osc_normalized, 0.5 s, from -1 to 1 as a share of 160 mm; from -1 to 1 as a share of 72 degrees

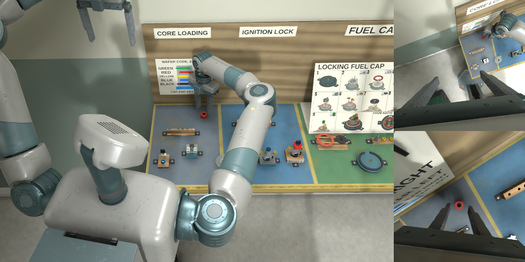R 738 -92 53, 0 0 -100, -49 -87 0, 54. L 560 175 501, 0 0 -100, 0 -100 0, 128. Base. Camera -317 -287 1133, 64 14 -75, 19 -98 -2

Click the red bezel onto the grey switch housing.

[0.002, 0.000, -0.186, 0.000, 0.000, 0.000, 0.16, 0.000, 0.000, 0.000, 0.000, 0.000, 0.000, -1.00, 0.000, 0.000, 0.000]
